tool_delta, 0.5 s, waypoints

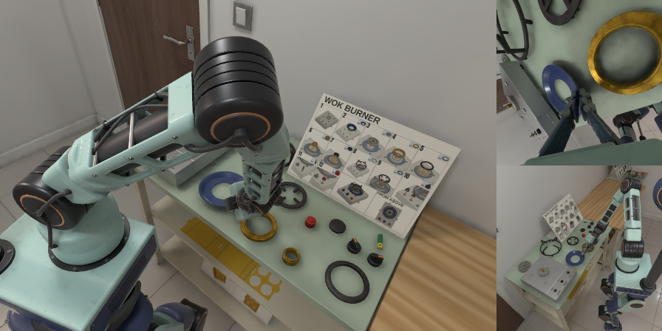R 4 705 585, -22 80 56, 29 60 -75, 4. Base. Camera 739, 5 68 73, 100 -7 0

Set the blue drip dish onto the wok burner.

R498399454506492490497 B500500500
